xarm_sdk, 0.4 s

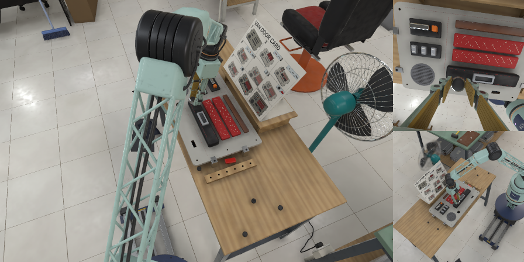R 721 -467 148, 0 22 -98, -100 1 0, 46. Base. Camera -38 -177 1036, 53 -21 -82, -36 -93 0
arm.set_servo_cartesian([721.1, -466.9, 148.3, 179.8, 12.6, -90.6])
arm.set_gripper_position(223)
base.move(0.0, 0.0, 0.0)

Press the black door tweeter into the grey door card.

arm.set_servo_cartesian([773.5, -415.2, 137.0, 180.4, -6.0, -90.2])
arm.set_gripper_position(169)
base.move(0.2, 0.1, 0.0)
